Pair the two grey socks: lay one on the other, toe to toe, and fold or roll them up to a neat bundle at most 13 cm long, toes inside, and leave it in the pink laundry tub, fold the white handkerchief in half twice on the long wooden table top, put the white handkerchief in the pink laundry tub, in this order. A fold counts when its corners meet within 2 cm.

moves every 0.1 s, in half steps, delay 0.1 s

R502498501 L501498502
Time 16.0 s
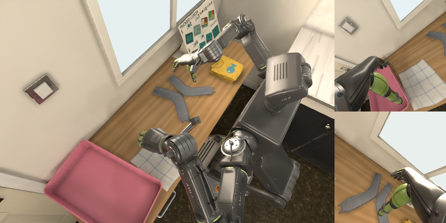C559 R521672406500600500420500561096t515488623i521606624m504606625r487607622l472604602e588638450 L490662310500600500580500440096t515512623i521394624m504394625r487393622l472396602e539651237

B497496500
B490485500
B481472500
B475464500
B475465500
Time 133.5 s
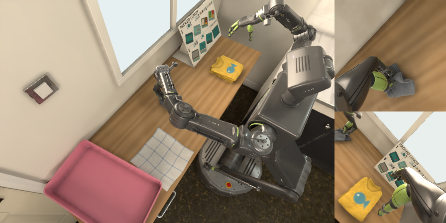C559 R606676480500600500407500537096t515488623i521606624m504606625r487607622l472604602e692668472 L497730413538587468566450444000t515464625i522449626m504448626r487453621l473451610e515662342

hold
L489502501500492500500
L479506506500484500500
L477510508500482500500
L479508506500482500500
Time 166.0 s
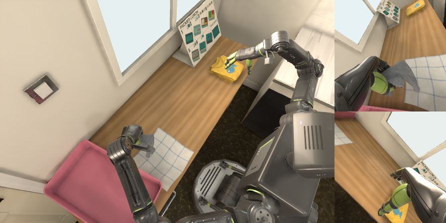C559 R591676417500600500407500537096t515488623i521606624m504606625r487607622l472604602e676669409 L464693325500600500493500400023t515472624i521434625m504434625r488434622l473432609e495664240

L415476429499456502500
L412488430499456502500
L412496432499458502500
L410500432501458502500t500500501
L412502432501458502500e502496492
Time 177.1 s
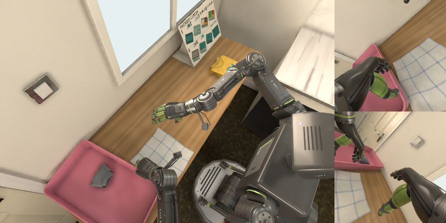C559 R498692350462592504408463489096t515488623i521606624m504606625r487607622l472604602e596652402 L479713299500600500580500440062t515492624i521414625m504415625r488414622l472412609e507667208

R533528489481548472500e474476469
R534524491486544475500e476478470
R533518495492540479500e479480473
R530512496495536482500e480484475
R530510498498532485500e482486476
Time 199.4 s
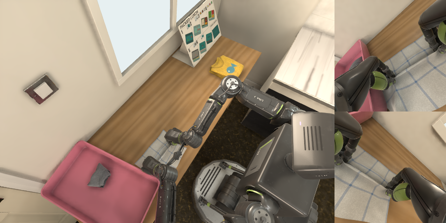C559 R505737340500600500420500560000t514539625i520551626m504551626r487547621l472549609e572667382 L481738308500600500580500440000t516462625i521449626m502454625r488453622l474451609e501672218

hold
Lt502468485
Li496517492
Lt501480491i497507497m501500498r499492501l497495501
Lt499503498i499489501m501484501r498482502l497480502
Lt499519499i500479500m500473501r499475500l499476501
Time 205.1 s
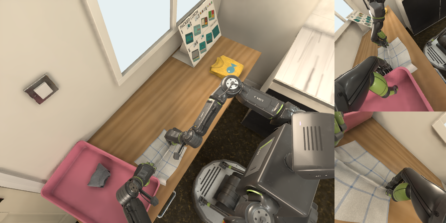C559 R505737340500600500420500560000t514539625i520551626m504551626r487547621l472549609e572667382 L477730293500600500458500409044t515483624i521424625m504424625r487423622l473422609e505673211

Li500505500m500505500r500505500l500504500
Lt500496500i500505500m500505500r500505500l500505500
Li500505500m500505500r500505500l500505500
Lt500497500i500505500m500505500r500505500l500505500
Lt500497500i500506500m500505500r500505500l500505500
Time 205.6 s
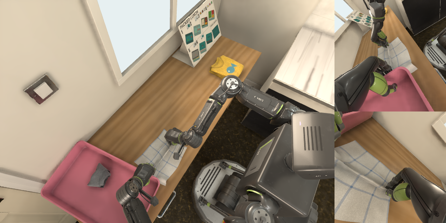C559 R505737340500600500420500560000t514539625i520551626m504551626r487547621l472549609e572667382 L477730293500600500458500409029t515477624i521432626m504432625r487431622l473430609e505673211

Lt500496500i500506500m500505500r500505500l500505500
Lt500496500i500506500m500505500r500505500l500505500
Lt500496500i500506500m500505500r500505500l500505500
Lt500496500i500506500m500505500r500505500l500505500
Lt500496500i500506500m500505500r500505500l500505500
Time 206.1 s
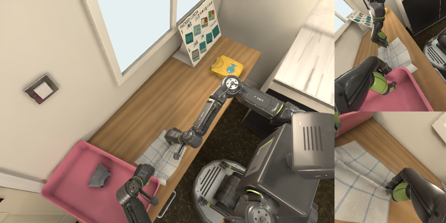C559 R505737340500600500420500560000t514539625i520551626m504551626r487547621l472549609e572667382 L477730293500600500458500409016t515472624i521441626m504440625r487439622l473437609e505673211

Lt500496500i500501499m500505500r500505500l500505500
Lt500496500i500500499m500505500r500505500l500505500
Lt500495500m500505499r500505500l500505500
Lt499495500m500500499r500504500
Lt499495500m500499500
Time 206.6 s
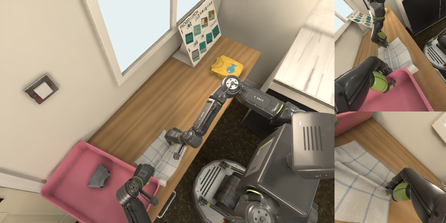C559 R505737340500600500420500560000t514539625i520551626m504551626r487547621l472549609e572667382 L477730293500600500458500409005t516465624i521444625m504447626r487446622l473445609e505673211

Lt500499500m499500500l500502500
Lt501494498i500503499m500503500r501503499l500501500
Lt501487495i500506498m500505498l500502499
Lt502483493i500508497r501504498
Lm500504498
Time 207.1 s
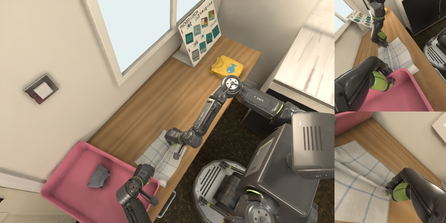C559 R505737340500600500420500560000t514539625i520551626m504551626r487547621l472549609e572667382 L477730293500600500458500409000t515462624i521447624m504448625r488448622l472447609e504673211

Lt501484494m501505498
hold
hold
Lm500505498
Ll501502500
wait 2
Rt505533483i498479490m501489494 L502494499t503476489i499509496m500507496l501503499
Rt506534482 L502490499t504470485i499512494m501509495r501505498
R505498506 L502488501t504469485m501509495
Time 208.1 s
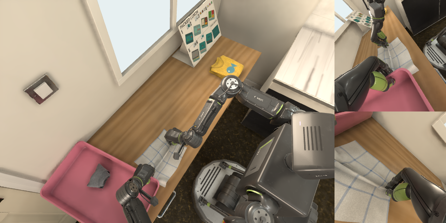C559 R505737340500600500420500560000t514540625i521550626m506551626r487547621l472549609e572667382 L477730293500600500457500410000t515461624i521449624m504449625r488448622l473447610e504673211

R509498511 L502490501
R511498512e505492506 Li498512495
R511500512
R509500513 Lm500510495r500506497
R510500515
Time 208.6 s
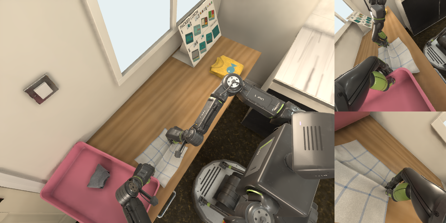C559 R506738342500600500420500560000t514540624i522550626m507551626r487547621l472549609e573665384 L477729293500600500457500410000t516460624i522448624m505448625r488448622l473448610e504672211

R512498516
R511498518 Lt504471485i498514493l501503499
R511500518
R511500518
R509500517
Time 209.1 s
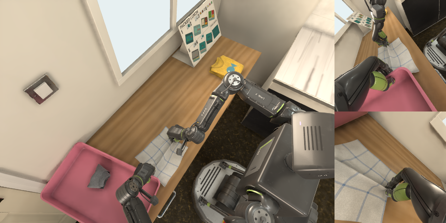C559 R508738345500600499420500560000t515540624i522550626m507551626r487547621l472549609e575665386 L478728294500600500457501410000t516459623i521447624m504448626r487448622l473448610e504672211

Rt505534482 Lt503473487m501511494r502507497
hold
hold
L491496495
L486490498
L484488499
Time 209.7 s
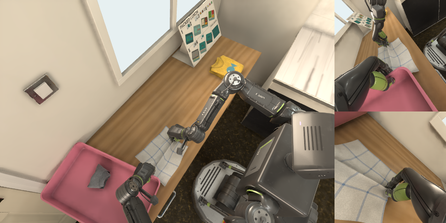C559 R508738345500600499420500560000t515540624i522550626m507551626r487547621l472549609e576665387 L477728294500600501457501410000t516459623i521447624m503447626r487448622l473448610e504672212

L486488498i498517492m502512493
L491488495
L494488492
L503490488
L511492484
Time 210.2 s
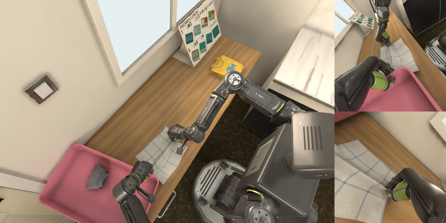C559 R508738345500600499420500560000t515540624i522550626m507551626r487547621l472549609e576665387 L475725295501600501457501410000t518460624i527448624m507448625r488449622l474449609e503672213

L516496482
L515498484t500472486i492517491
L508498488
hold
hold
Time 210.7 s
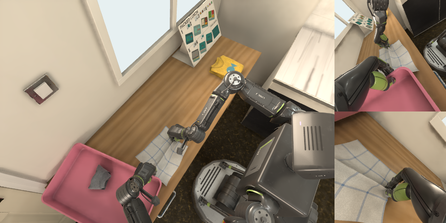C559 R508737345500600499420500560000t515540624i522550626m507551626r487547621l472549609e576665387 L479724293500600501457501410000t518460624i524447624m507448625r488448622l473449609e505672210

R505500510 L498500493l502502499
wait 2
Lt501473486l501501499
R507500511
R509500513
R508500517 Lt501473487m498512493l501500500
R508500517
R509500517
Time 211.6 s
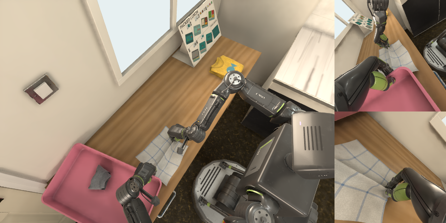C559 R509737346500600499420500560000t515540624i522550626m507551626r487547621l472549609e576665388 L479724293501600501457501410000t517459623i524447624m506448625r488448622l474448609e505672210

R509500519
hold
R508502517
Lt501475487i496520490m500513493r501508496
hold
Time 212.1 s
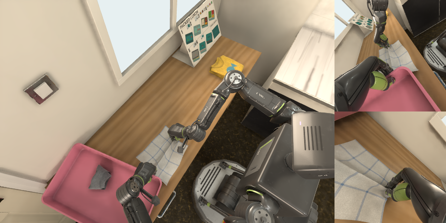C559 R509737347499600499420500560000t515540625i522550626m507551626r487547621l472549609e577665388 L479724293501600501457501410000t517459623i524447625m505447625r487448622l474448609e505672210

hold
R507500512 Lt503474487i499518491l499500500
hold
hold
hold
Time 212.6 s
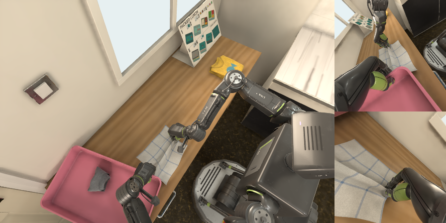C559 R509737347500600499420500560000t515540625i522550626m507551626r487547621l472549609e577665389 L479724293501600501457501410000t515459623i519446624m501448625r487449622l474448609e505672210

hold
hold
Lt503475488r502507497
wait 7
Lt502475488m504513492r501506497
hold
hold
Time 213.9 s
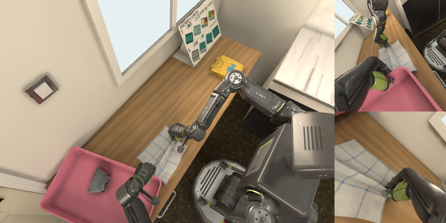C559 R509737347500600499420500560000t515540625i522550626m507551626r487547621l472549609e577665389 L479724293501600501457501410000t514459623i518446624m501448625r487449622l473448609e505672210

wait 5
Li501519491m504514493r501505498
hold
hold
Lt501476488i499520490
hold
hold
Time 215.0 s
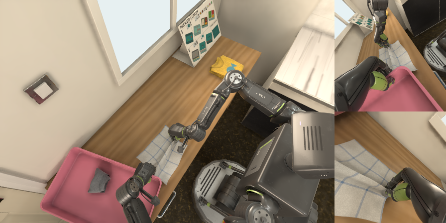C559 R509737347500600499420500560000t515540625i522550626m507551626r487547621l472549609e577665389 L479724293501600501457501410000t515459623i520446625m503448625r488449622l473448609e505672210

hold
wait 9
Lt501477489m503514491r501504498
hold
hold
hold
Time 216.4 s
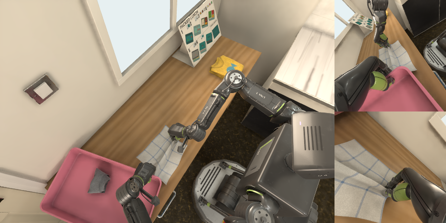C559 R509737347500600499420500560000t515540624i522550626m507551626r487547621l472549609e577665389 L479724293501600501457501410000t514459623i519446624m501448625r488449622l473448609e505672210

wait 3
Lt501477489m504515491
hold
hold
Lt500477489m502514492r500503499
hold
hold
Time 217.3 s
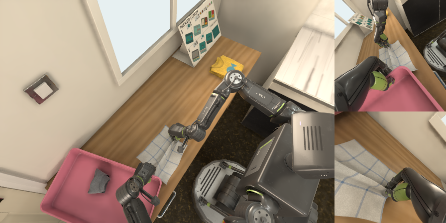C559 R509737347500600499420500560000t515540624i522550626m507551626r487547621l472549609e577665389 L479724293501600501457501410000t515459623i519446624m503448625r488449622l473448609e505672210

Li501521489m504515491
hold
hold
Lm502514492
hold
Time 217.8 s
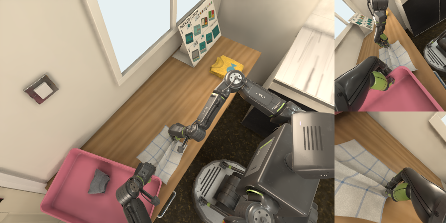C559 R509737347500600499420500560000t515540624i522550626m507551626r487547621l472549609e577665389 L479724293501600501457501410000t515459623i519446624m503448625r487449622l473448609e505672210

hold
hold
hold
hold
hold
hold
hold
hold
Lt500478490i500521489
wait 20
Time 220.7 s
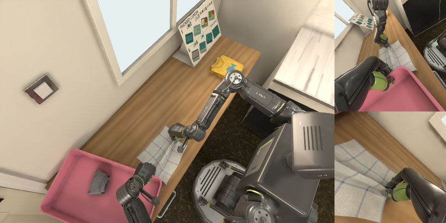C559 R509737347500600499420500560000t515540624i522550626m507551626r487547621l472549609e577665389 L479724293501600501458501409000t515459623i521447624m503448625r487449622l473448609e505672210

Lt500478490i498522488
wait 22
Li499523487m502515491r500502499
hold
hold
Lm501513492r500501500
hold
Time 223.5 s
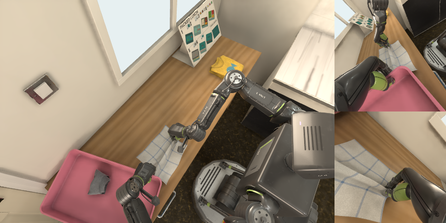C559 R509737347500600499420500560000t515540624i522550626m507551626r487547621l472549609e577665389 L479724293501600501458501409000t515459623i520447624m504448625r487450622l473448609e505672210

hold
Lt501477490m502515491r500502499
hold
hold
Lm500512493
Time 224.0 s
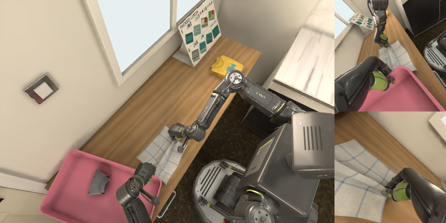C559 R509737347500600499420500560000t515540624i522550626m507551626r487547621l472549609e577665389 L479724293501600501458501409000t515459624i520447624m505449625r487450622l473448609e505672210

R505500510t505536481i496478489m498488494 Lt500476488
R501500502 Lt501475488i499523487m498511494l500501500
R499500496i496477489m500488494 Lt501474488m497510495
R496500493t505537480 Lm498511494
R495500490 Lm500513493
